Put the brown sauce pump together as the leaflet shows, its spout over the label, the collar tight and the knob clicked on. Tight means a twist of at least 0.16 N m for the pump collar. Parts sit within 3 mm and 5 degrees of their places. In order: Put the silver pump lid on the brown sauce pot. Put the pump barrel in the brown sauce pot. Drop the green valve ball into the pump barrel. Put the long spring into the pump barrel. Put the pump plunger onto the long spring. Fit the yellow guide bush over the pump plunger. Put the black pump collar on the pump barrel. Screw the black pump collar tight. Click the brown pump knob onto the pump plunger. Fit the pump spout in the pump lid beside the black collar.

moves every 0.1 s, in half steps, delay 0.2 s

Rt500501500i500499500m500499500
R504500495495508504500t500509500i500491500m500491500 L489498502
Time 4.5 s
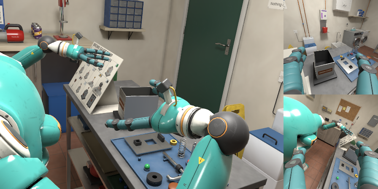C521 R504562392435515575564458564126t500425646i512574647m488574647e508615323 L468570519599516496496501400126t500575645i512426647m488426647e351606515

R508500489487522508500t500512500i500488500m500488500 L472496504
R513502482482534511500t500511499i500489499m500489499 L446492506
R515502479478542513500t500508499i500490499m500490499 L422486508
R515500479475546514500t500506500i500489500m500489500 L412484512
R515500479475546514500t500506500i500488500m500488500 L412486512
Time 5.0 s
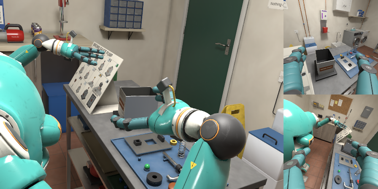C521 R507562389452521585581471552102t500439645i512559647m488559647e505613312 L457568521599516496496501400126t500575645i512426647m488426647e346609509

R517500480477544515500t500506500i500488500m500488500 L429488510
R517500480475544517500t500507500i500488500m500488500 L452492507
R517502480475546517500t500508500i500488500m500488500 L476496505
R518502479475546514500t500509500i500488500m500488500
R517502480475546514500t500509500i500488500m500488500
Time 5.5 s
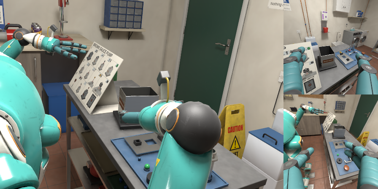C521 R512563384487537592598493517074t500449646i512541647m488541647e497603293 L441566524599516496496501400126t500575645i512426647m488426647e341613501

R519502481475546514500t500509500i500495500m500495500 L500500500
R517502483477544515500t500509500i500495500m500495500
R519500481477544515500t500512500
R519502481474546516500t500501500i500499500m500499500
R519504481474546516500t500509498i500491498m500491498
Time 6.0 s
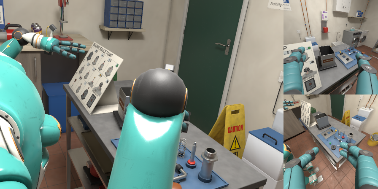C521 R518564378517557580597507475049t500464646i512530647m488530647e492584282 L441566524599516496496501400126t500575645i512426647m488426647e341613501

R517504483477546515500t500505500i500498500m500498500
R517502483477546515500
R520504483475546514500t500506499i500497500m500497500
R520504483475544514500t500501500i500502500m500502500
R519504484475544517500
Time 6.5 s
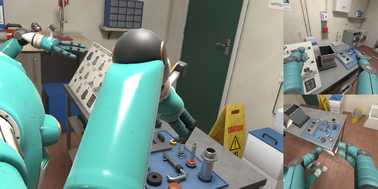C521 R523565373536577552575509435038t500471645i512526646m488526646e486556278 L441566524599516496496501400126t500575645i512426647m488426647e341613501

R519502484477546515500e431346544
R518502486479540512500
R513504489483530510500
R510502493488520506500
hold
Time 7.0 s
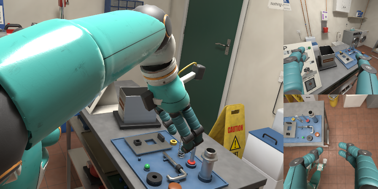C521 R527567368539589523547502412039t500471645i512528646m488528646e473525287 L440566524599516496496501400126t500575645i512426647m488426647e341613501

hold
hold
B500501500
B501504500
B502508501
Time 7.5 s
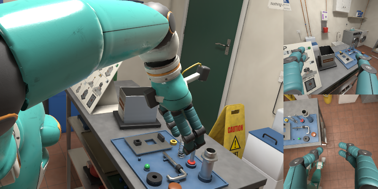C521 R528567368539591518542500409040t500471645i512528646m488528646e471519291 L441566524599517496496501400126t500575645i512426647m488426647e341613501

B502512501
B503516501
B504519501
B505523501
B505526502
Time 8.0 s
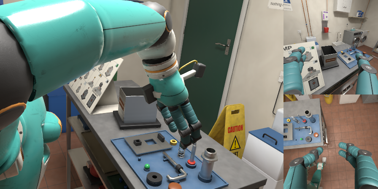C521 R527567375539591518542500409040t500471645i512528646m488528646e470519299 L439565531599516496496501400126t500575645i512426647m488426647e340613508

B506528502
B507531502
B507533502
B507535502
B508537502
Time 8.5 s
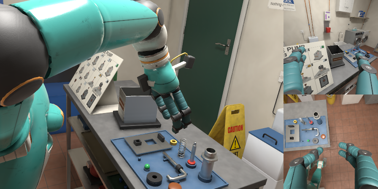C521 R525567390538591518543500410040t500471645i512528646m488528646e469519311 L436565545599517497497501400126t500575645i512426647m488426647e337613520

B508538502
B508539503
B508539503
B508538503
B508538502
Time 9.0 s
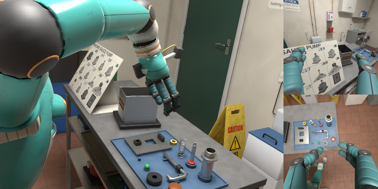C521 R521567414538591518544500410040t500471645i512528646m488528646e466519336 L431566568599517498498501400126t500575645i512426647m488426647e332613543

B507537502
B507535502
B507533502
B507531502
B506529502
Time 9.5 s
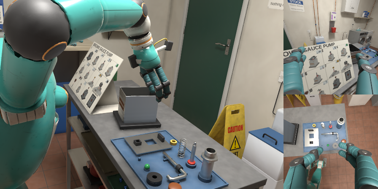C521 R518567434538591519544500410040t500471645i512528646m488528646e463519356 L426566588599516499498501400126t500575645i512426647m488426647e327613562

B505526502
B504523502
B504519501
B504516501
B503512501
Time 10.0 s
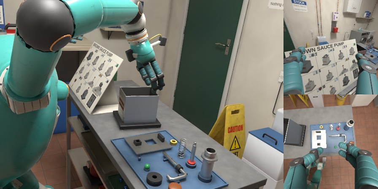C521 R515567448538591519545500411040t500471645i512528646m488528646e461519369 L422566601599516499499501400126t500575645i512426647m488426647e324613574

B502508501
B501504500
hold
hold
hold
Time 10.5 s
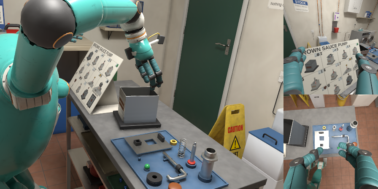C521 R515567453538591519545500411040t500471645i512528646m488528646e460519375 L421566606599516499499501400126t500575645i512426647m488426647e323613579

hold
hold
R498492499 L498492499e509504505
R497472498501500498500e486472499 L497474498501500498500e524506511
R494452498501500496500e470444502 L494456498502500497500e532496518
R494446498501500496500e460426509 L496450499e529484518
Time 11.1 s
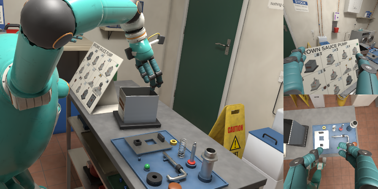C521 R515565453538590519545500411040t500471645i512528646m488528646e459517374 L421564605599516499499501400126t500575645i512426647m488426647e326614581

R497454500e455418518 L497456500500500500500e523476516
R504474501500500503500e465428526 L503470502e519478512
R509500502498500506500e486456524 L509494505499500504500e515488510
R509512502 L510506503498500506500e509498507
L504506501
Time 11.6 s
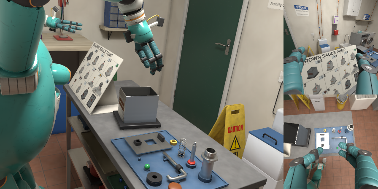C521 R514554452539590519545500411040t500471645i512528646m488528646e450498380 L421553605599514499499502400126t500575645i512426647m488426647e332609585

R500498500
hold
hold
E490503
E466509
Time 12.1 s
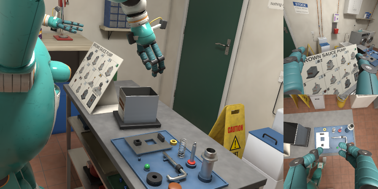C521 R515555453538591519545500411040t500471645i512528646m488528646e451499380 L421554606599517499499501400126t500575645i512426647m488426647e333609585

E432518
E400526
E380531
E377532
E391528
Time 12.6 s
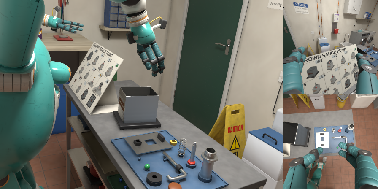C521 R515555453538590519545500411040t500471645i512528646m488528646e451499380 L421554606599517499499501400126t500575645i512426647m488426647e333609585

E421521
hold
hold
hold
hold
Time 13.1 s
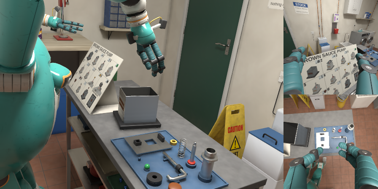C521 R515555453538590519545500411040t500471645i512528646m488528646e451499380 L421554606599517499499501400126t500575645i512426647m488426647e333609585

hold
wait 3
R501498494502502500500
R506496485504508502500
R511496475504512502500
R516496464506516501500
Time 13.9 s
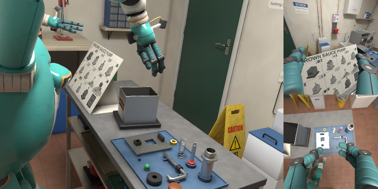C521 R515555452538590519544501410040t500471645i512528646m488528646e451500379 L421554606599517499499501400126t500575645i512426647m488426647e333609585

R521496453510522501500
R522498447512526503500
R524504443515528504500e497536458
R523512441515530506500e501544458
R524522443517532508500
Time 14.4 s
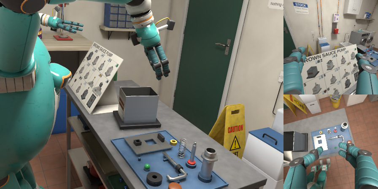C521 R520554440540589520526510404040t500471645i512528646m488528646e450507369 L421554606599517499499501400126t500575645i512426647m488426647e333609585

R523532451516532512500
R522540461516532514500e525562469
R521550471516530516500e535572476
R519558488514526518500
R517562504510524519500e552570496
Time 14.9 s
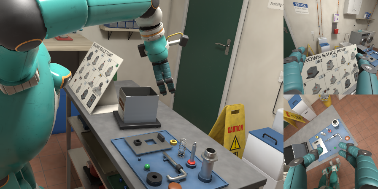C521 R526562427537590523495527404040t500471645i512528646m488528646e455525359 L421554606599516499499501400126t500575645i512426647m488426647e333609585

R514564520506522521500e559572503
R513560539504516520500e567562520
R508556549500512516500e566554531 Le500500500
R503556558496510515500e567544543
R501546564491508511500e566534551
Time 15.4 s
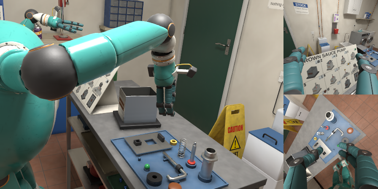C521 R530577430526593525473532409040t500471645i512528646m488528646e468539360 L421554606599517499499501400126t500575645i512426647m488426647e333609585

R500536566489506509500e563522557
R496530567489504505500e555512558
R493524563486504502500e549506559
R492518557486502500500e543500559
R496514549486502498500e536496554
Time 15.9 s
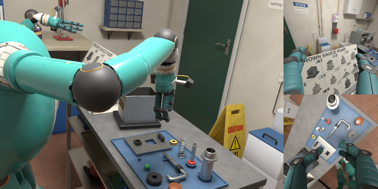C521 R530590449517597515463521409040t500471645i512528646m488528646e488548377 L422554606599517499499501400126t500575645i512426647m488426647e333609585

R497506543487502495500e530492549
R494504535489500495500e523490542
R495500527491500495500e516490532
R496502519494500497500e511494523
R499502510e506496513
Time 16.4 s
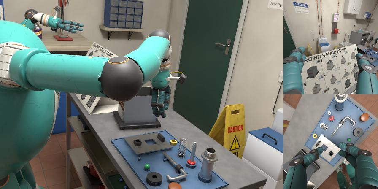C521 R529593461520598503462510408040t500471645i512528646m488528646e496546389 L422554606599517499499501400126t500575645i512426647m488426647e333609585

R500500504498500498500
hold
R498500500500500500500
hold
R500502500t500502500i500498500m500498500
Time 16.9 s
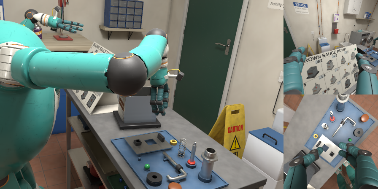C521 R528593463522598500462509408040t500471645i512528646m488528646e496545391 L421554606599517499499501400126t500575645i512426647m488426647e333609585

R503504510500502500500t500504500i500496500m500496500
R505510522502504502500t500504500i500496500m500496500
R508526535503516506500t500501500i500499500m500499500
R511544543505530509500t500509497i500493498m500493498
R514556549506542513500t500501500i500499500m500499500
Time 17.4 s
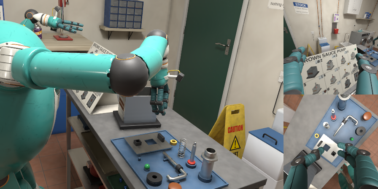C521 R529595467519598500457509410033t500475645i512525646m488525646e498547395 L421554606599517499499501400126t500575645i512426647m488426647e333609585

R514562551508552515500t500508498i500494499m500494499
R512566549506556515500t500499501i500501501m500501501
R511568547504556516500t500497501
R511564543502546514500
R508560537501534510500t500497501
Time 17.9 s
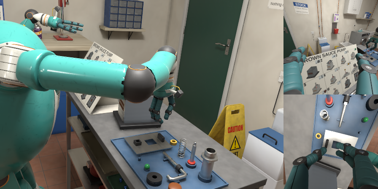C521 R533612480505600500420504440025t500479645i512522646m488522646e504557410 L421554606599517499499501400126t500575645i512426647m488426647e333609585

R505546524500518504500
R501530508
R500516500
hold
hold
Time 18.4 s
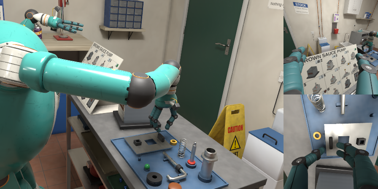C521 R534623485500600500411500454029t500476645i512522646m488522646e504563417 L421554606599517499499501400126t500575645i512426647m488426647e333609585

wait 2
R502522498t500505500i500496500m500496500
R502542496
R502544498t500505500i500496500m500496500
R502530500t500505500i500496500m500496500
R500516500t500505500i500496500m500496500
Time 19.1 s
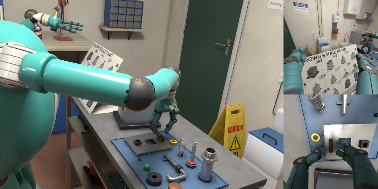C521 R534629485500600500411500454022t500480645i512519646m488519646e504567417 L421554606599517499499501400126t500575645i512426647m488426647e333609585

R500506500500502500500t500505500i500496500m500496500
Rt500505500i500496500m500496500
Rt500505500i500496500m500496500
Rt500501500i500498500m500496500
Rt500506497i500496498m500496498
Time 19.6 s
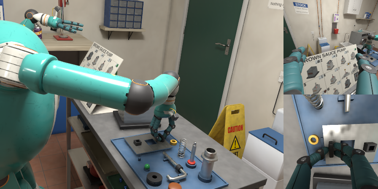C521 R534632485500600500411500454010t500487646i512514647m488514647e504568417 L421554606599517499499501400126t500575645i512426647m488426647e333609585

Rt500519490i500486494m500486494
Rt500530482i500477489m500478489
R500496500t500531480i500475488m500476488
R500480500m500475487
R500458500
R498430502i500475487
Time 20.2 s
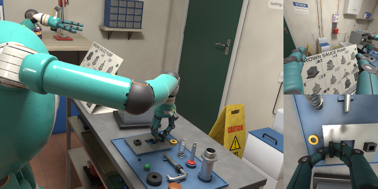C521 R534631485500600500411500455005t500490644i512513646m488512646e504567417 L422554606599517499499501400126t500575645i512426647m488426647e333609585

R497408506500502500500t500529482
R494396515500504500500t500527483i500472485m500473485
R488392521500506502500
R481396530500506502500
R477396541500508500500
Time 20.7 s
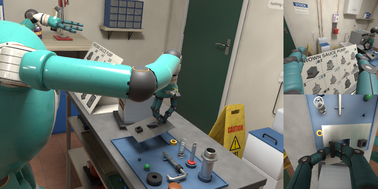C521 R533607487500600501410500457005t500492643i512514647m488514647e505556418 L421554606599517499499501400126t500575645i512426647m488426647e333609585

R470406552498508500500
R465416562498508502500e491442563
R460426573498508502500t500526485m500472485e486436568
R455434580500508500500
R450454586500508500500
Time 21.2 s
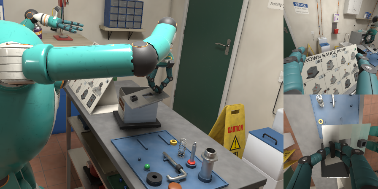C521 R525583503500600500407500464005t500492643i512514647m488514647e503541433 L422554606599517499499501400126t500575645i512426647m488426647e333609585

R448466591500508500500e471462584
R451494584e470472576
R460514569500504500500
R475528543
R492526515
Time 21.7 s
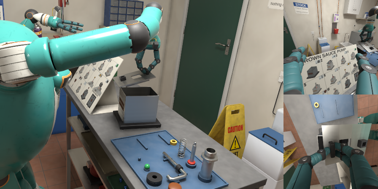C521 R513577523500600500405500469005t500492643i512514647m488514647e498533450 L421554606599517499499501400126t500575645i512426647m488426647e333609585

R498516502
hold
hold
hold
hold
hold
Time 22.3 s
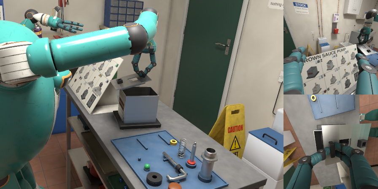C521 R511581527500600500405500470005t500492643i512514647m488514647e497536455 L421554606599517499499501400126t500575645i512426647m488426647e333609585

Rt500525486i500471484m500471484
R502500500
R515500508
R531500521
R544500533
R549504537500502500500
R537518528500502500500
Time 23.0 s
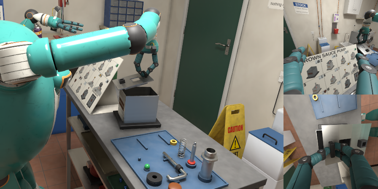C521 R515582530500600500405500469005t500491643i512514647m488513647e495536461 L422554606599517499499501400126t500575645i512426647m488426647e333609585

R522532516
R511540507
R504540502
R500540500
R500540500
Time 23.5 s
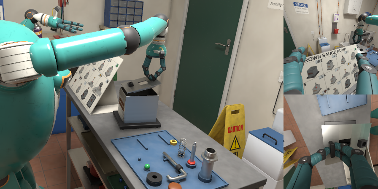C521 R523589535500600500405500470005t500491643i512514647m488513647e492541468 L422554606599517499499501400126t500575645i512426647m488426647e333609585

R498532500
R498524500
R500514500
R500512500
hold
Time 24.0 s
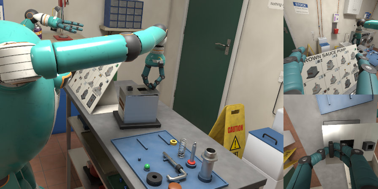C521 R523597535500600500404500470005t500490645i512512646m488512646e493545467 L421554606599517499499501400126t500575645i512426647m488426647e333609585

Rt500528484i500474486m500474486
hold
hold
R500502502
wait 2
Rt500515493i500486494m500486494
Rt500501500i500499500m500499500
R502500502t500499500i500501500m500501500
R502498500t500498500i500502500m500502500
R502484498t500497499i500503499m500503499
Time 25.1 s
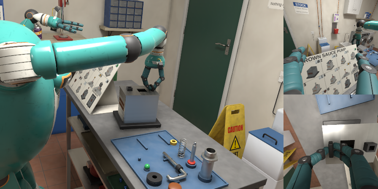C521 R523599535500600500404500470007t500488645i512512646m488512646e493546467 L421554605599517499499501400126t500575645i512426647m488426647e333609585

R505468489502498498500t500491500i500508500m500508500
R516458464503488492500t500483500i500517500m500517500
R529462436506480485500t500482500i500516500m500516500
R539474417508472481500i500511500m500511500
R541486405507464477500t500494500
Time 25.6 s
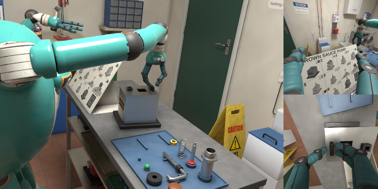C521 R525592530504600502407505465033t500475645i512525646m488525646e498541456 L421554606599517499499501400126t500575645i512426647m488426647e333609585

R541496403507460475500
R541500403505456473500
R543506402501454472500
R543508402497452472500
R543510402491450477500
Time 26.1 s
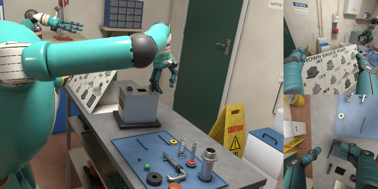C521 R537589504526596513429528436049t500466645i512533646m488532646e503540422 L421554606599517499499501400126t500575645i512426647m488426647e333609585

R544512406488450481500
R546514406484452486500
R545514404481452492500
R546514406479452496500
R546518406476452501500
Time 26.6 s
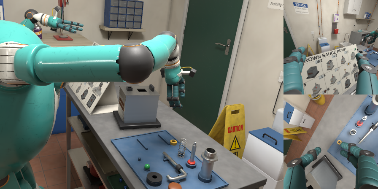C521 R549592478536592518471529409050t500466645i512533646m488533646e498542397 L421554606599517499499501400126t500575645i512426647m488426647e333609585

R546520406477454507500
R546520408477456511500
R548520408479460510500
R546522408481464512500e500504500
R539524419485472510500
